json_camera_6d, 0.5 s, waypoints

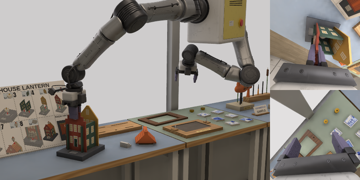R 282 -65 2227, -7 77 63, 100 8 1, 94. L -244 104 1613, 0 98 20, 47 -17 86, 6. Base. Camera 582, 0 -98 -19
{"right": {"position": [0.282, -0.065, 2.227], "rotation": [0.044, -0.633, 0.773, 0.997, 0.080, 0.009], "gripper": 0.094}, "left": {"position": [-0.244, 0.104, 1.613], "rotation": [-0.882, -0.089, 0.463, 0.472, -0.174, 0.864], "gripper": 0.006}, "base": [0.000, 0.000, 0.000]}

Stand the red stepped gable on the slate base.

{"right": {"position": [0.283, -0.065, 2.227], "rotation": [0.044, -0.633, 0.773, 0.997, 0.080, 0.009], "gripper": 0.094}, "left": {"position": [-0.244, 0.104, 1.614], "rotation": [-0.882, -0.088, 0.463, 0.471, -0.172, 0.865], "gripper": 0.024}, "base": [0.000, 0.000, 0.000]}
